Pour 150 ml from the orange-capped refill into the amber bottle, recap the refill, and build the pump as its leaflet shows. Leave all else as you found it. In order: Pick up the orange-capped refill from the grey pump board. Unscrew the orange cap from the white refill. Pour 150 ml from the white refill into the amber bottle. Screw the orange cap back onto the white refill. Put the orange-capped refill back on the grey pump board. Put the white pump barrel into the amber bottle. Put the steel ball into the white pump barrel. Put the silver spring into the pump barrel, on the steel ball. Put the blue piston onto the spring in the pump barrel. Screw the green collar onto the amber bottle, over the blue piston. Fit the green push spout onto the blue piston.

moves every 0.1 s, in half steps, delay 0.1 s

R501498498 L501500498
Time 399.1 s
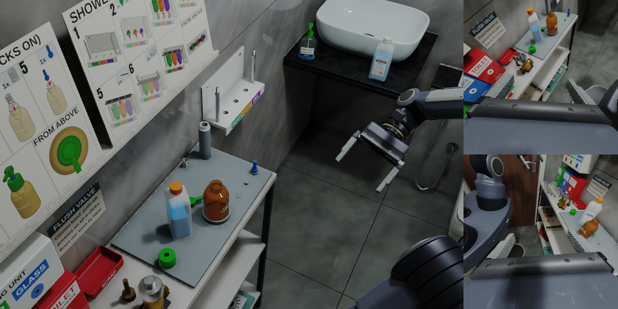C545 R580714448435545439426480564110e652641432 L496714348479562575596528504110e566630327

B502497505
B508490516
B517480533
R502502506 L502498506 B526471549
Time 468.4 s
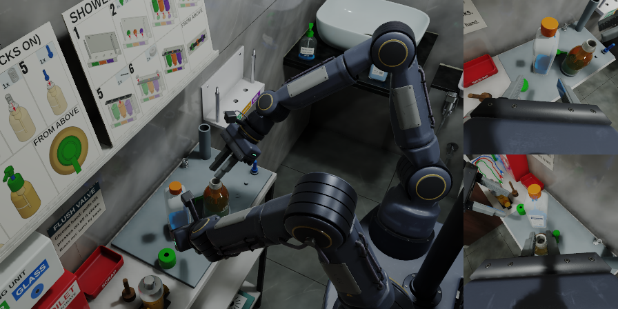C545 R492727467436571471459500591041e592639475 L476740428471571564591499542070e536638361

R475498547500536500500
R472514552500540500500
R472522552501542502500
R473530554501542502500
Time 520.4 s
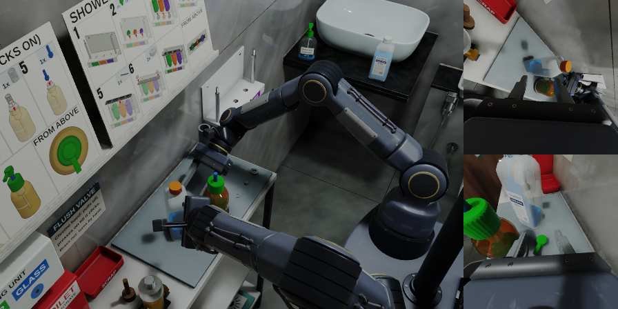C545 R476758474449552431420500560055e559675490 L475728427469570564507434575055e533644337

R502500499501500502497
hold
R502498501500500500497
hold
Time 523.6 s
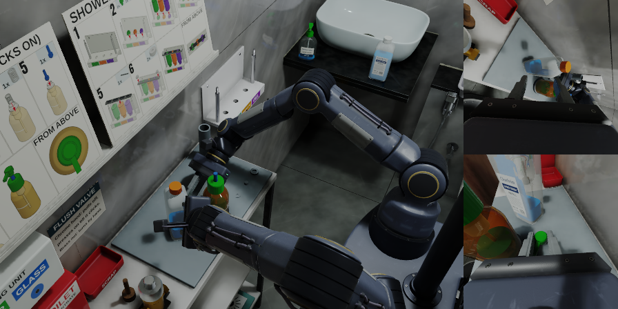C545 R474767472450551430419500559026e555681491 L475728427469571564506435575055e533643337

R502478499
R502456501
R503438511501508502500
R509434522501518502500
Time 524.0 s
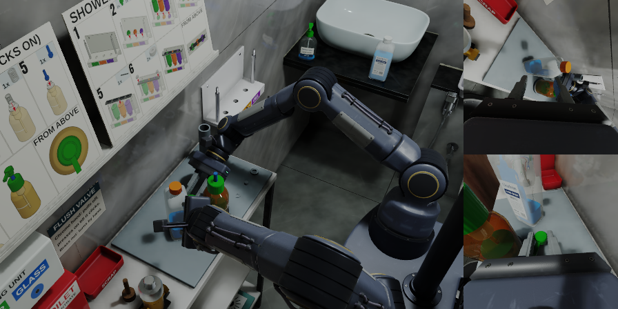C545 R474761472449552431419500559026e558676490 L475728427469571564506435575055e533643337

R516434531500530500500e542432494
R525434534500536500500e552426491
R535436531500540500500
R544438526500540500500
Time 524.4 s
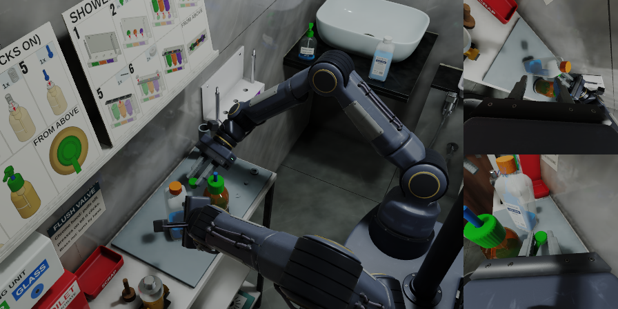C545 R478748479435551444434499575026e569661489 L475728427469571564506435575055e533644337

R555438515500542500500
R562436506500542500500
R572434495500540500500
R575434486500538500500
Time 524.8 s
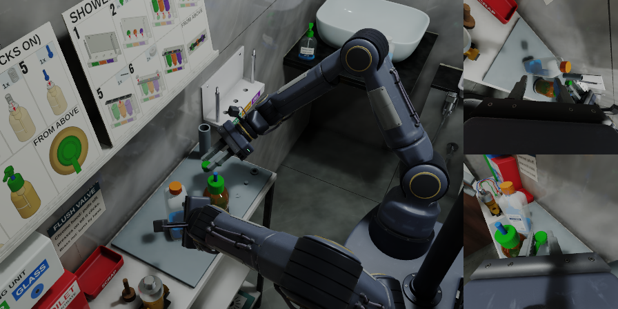C545 R489735482421551465459499591026e588645485 L475728427469571564506435575055e533644337

R578438481500538500500
R575440477500536500500
R560454478499526498500
R539470484499516498500
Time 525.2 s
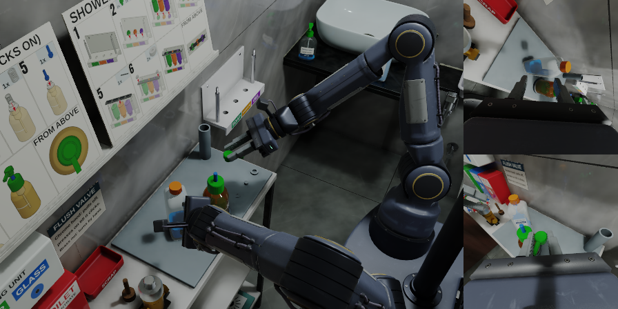C545 R504723478415551486484499599026e609635478 L476728427469571564506435575055e533644337

R519486492
hold
hold
hold
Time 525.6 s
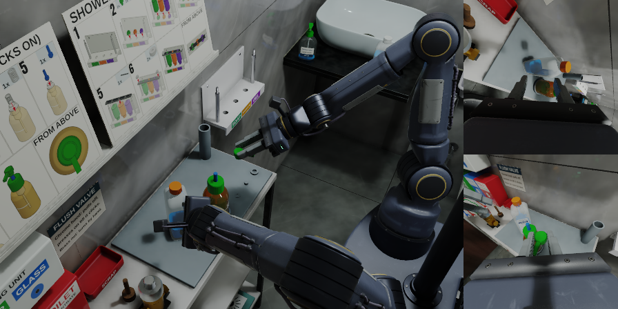C545 R507721476415552490488500599026e612634477 L475728427469571564506435575055e533644337

hold
R488498489
R475500478501502502500
R460502466
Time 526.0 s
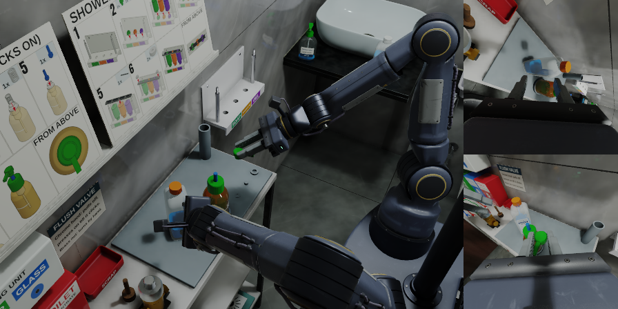C545 R506720475415552490488500599026e610634476 L476728427469571564506435575055e533644337

R455502461
R450502461498500501500
R453504462
R469508474
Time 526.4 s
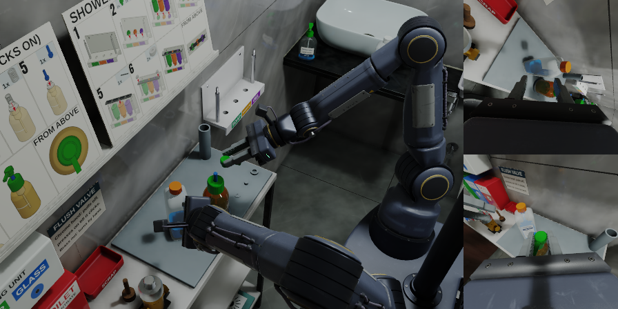C545 R496721467415551491489500599026e599635470 L475728427469571564506435575055e533644337

R485512486
R496514495
R499512498
R502508499
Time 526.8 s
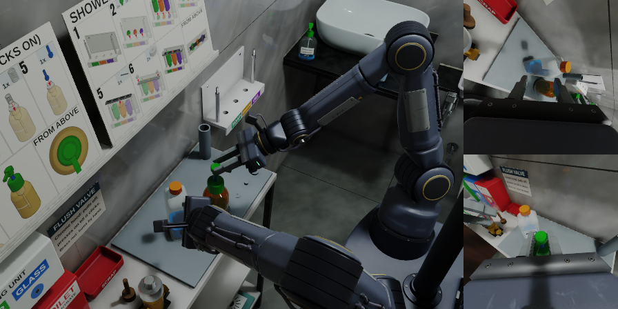C545 R492724465415551491489500599026e595636468 L475728427469571564506435575055e533644337

hold
hold
hold
R502504501
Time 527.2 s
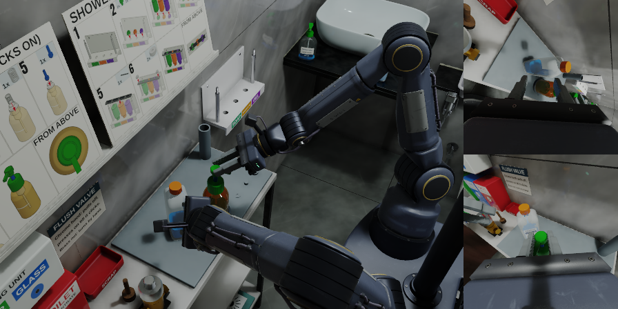C545 R492725465415551491489500599026e594636468 L475728427469571564506435575055e533644337

R502510501
R502514499
R502514499
R504520501
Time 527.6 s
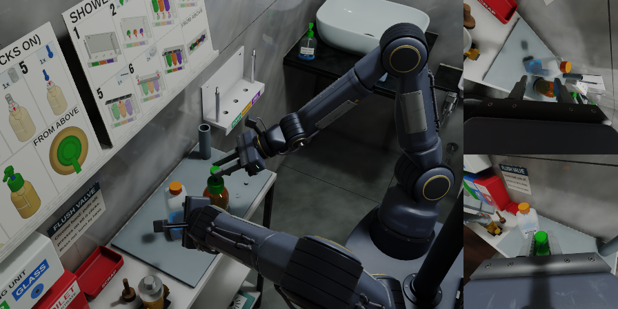C545 R492726465414550490489500599026e593636467 L476728427469571564506435575055e533644337

R504524501
hold
hold
R504528501
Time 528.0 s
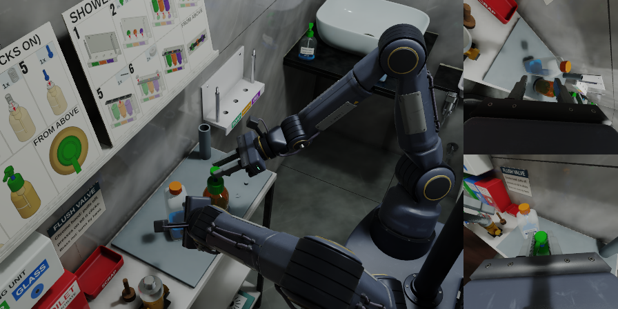C545 R492726465413548490489500599026e592637467 L476728427469571564506435575055e533644337

R504534501
R504538501
R502542501
hold
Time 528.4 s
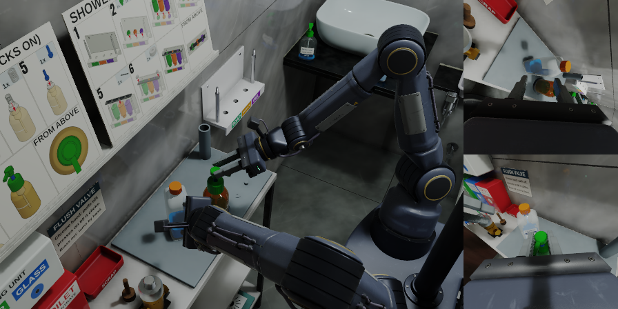C545 R492726464412547490489500599026e591637466 L476728427469570564506435575055e533644337

hold
R502522501 L498500501500500500515
R504504501500502487516 L500498500
R502500501 L504494499
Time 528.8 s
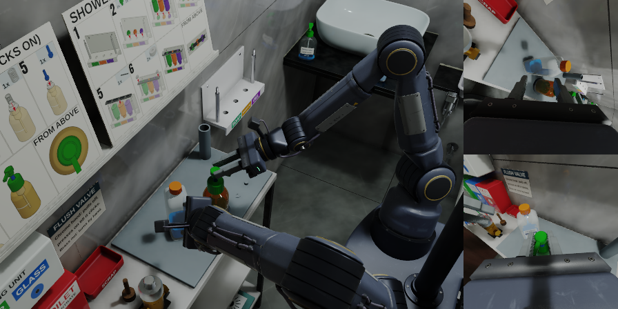C545 R492726465413548490489500599026e592637467 L476728427469570564506434575055e533644337

R504498501 L510492497
R509482502501500498500 L511490495
R515464502502498499540 L513490494
R524452503504496499530 L515490493
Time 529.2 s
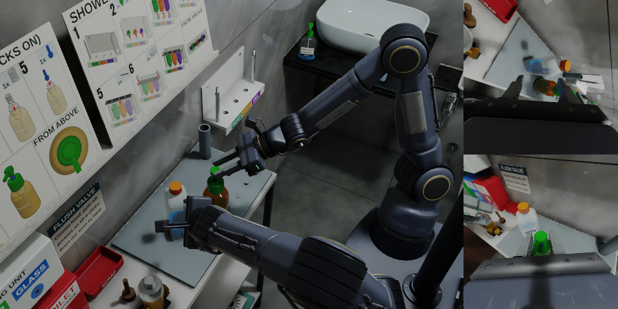C545 R493724465414551491490500599048e597635468 L477727426469571564506434575070e536643336

R530454510508494498500 L515492493
R537464518513492496500 L513494494
R540480521517486495500 L510494497
R537492518519486492500 L508496498
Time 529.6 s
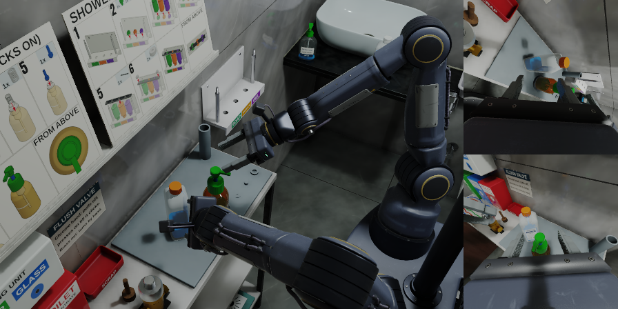C545 R499716467416553490485494599071e609634475 L479726425469571564506435575070e538642335

R527500515515488493500e538518564 L506496498
R521500508511490495500e530526564 L505496496
R516494512510494499500e529526562
R516492512510494499500e525522547 L506498498
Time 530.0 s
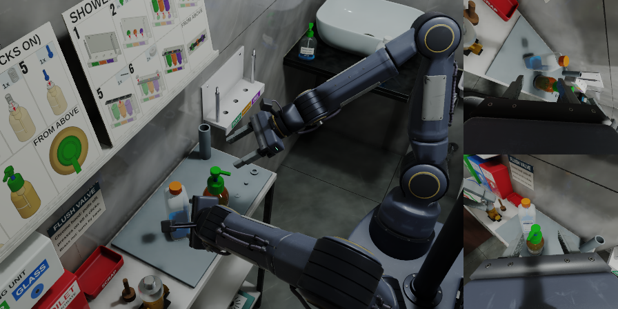C545 R505716471419558489476484596071e617638487 L480725424469571564506435575070e539641335

R516494510510494499500e522518537 L506498498
R518496511510492497500
R527498513517486495500 L504496499
R536500521525482492500 L505496496
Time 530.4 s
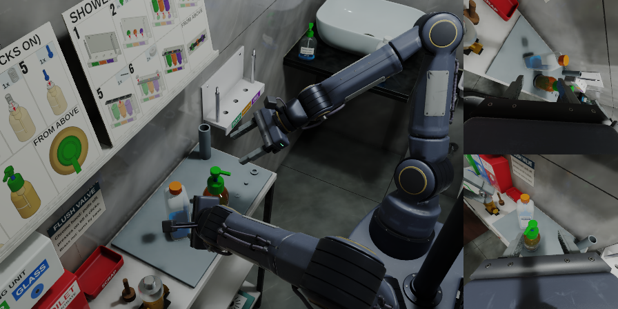C545 R507715473421560490471478593071e622642494 L480725424469571564506435575070e540641335

R541502525529480491500 L507496496
R541502525529478491500
R538500522527478492500
R533500519525480492500
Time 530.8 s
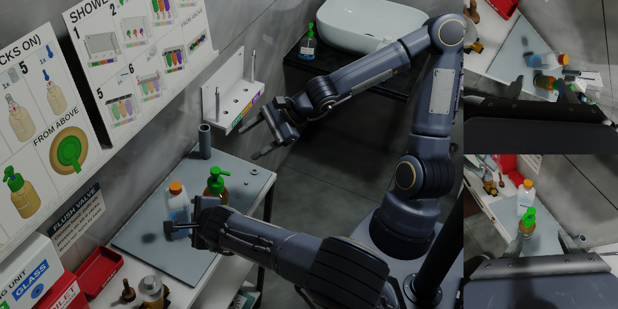C545 R515715478426566491457463582071e630646499 L481724424469571564506435575070e541641335

R526500515522486496500
R517498509514490498500
R509498503
hold
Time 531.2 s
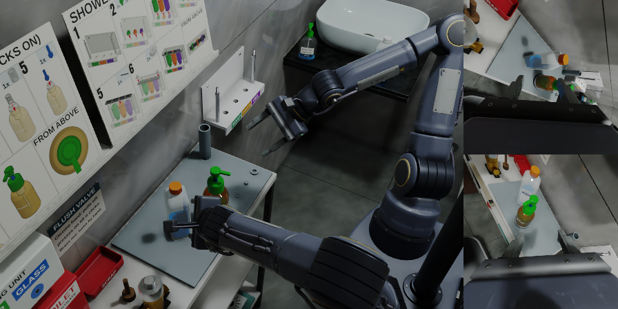C545 R520715481429570493448454572071e633647500 L481724424469571564506435575070e540641335

hold
hold
hold
hold
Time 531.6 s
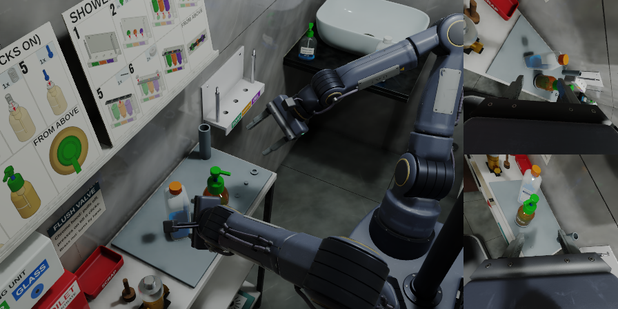C545 R520715481429570493448454572071e633647500 L481724424469571564506435575070e540641335

hold
hold
hold
hold
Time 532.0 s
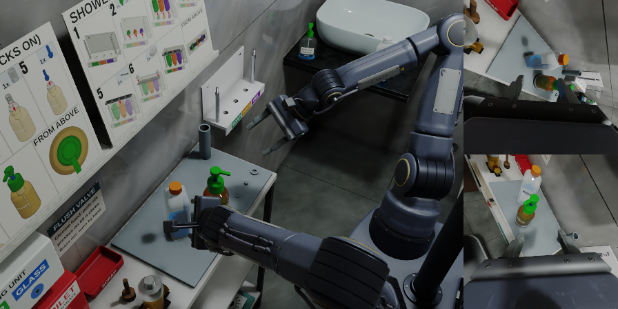C545 R520715481429570493448454572071e633647500 L481724424469571564506435575070e540641335

hold
hold
hold
hold
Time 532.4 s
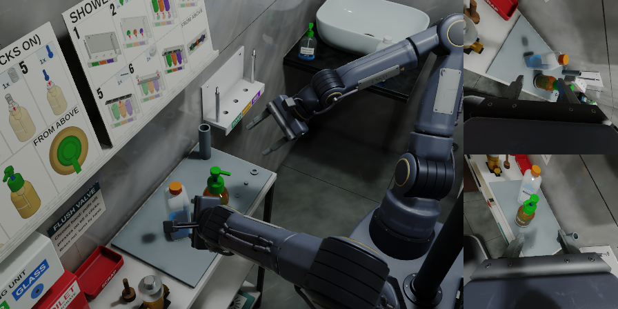C545 R520715481429570493448454572071e633647500 L481724424469571564506435575070e540641335

hold
hold
hold
hold
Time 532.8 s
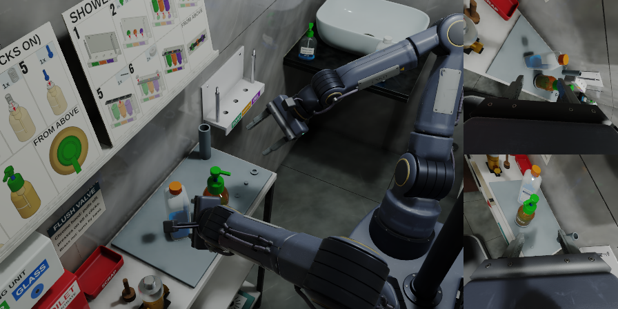C545 R520715481429570493448454572071e633647500 L481724424469571564506435575070e540641335

done
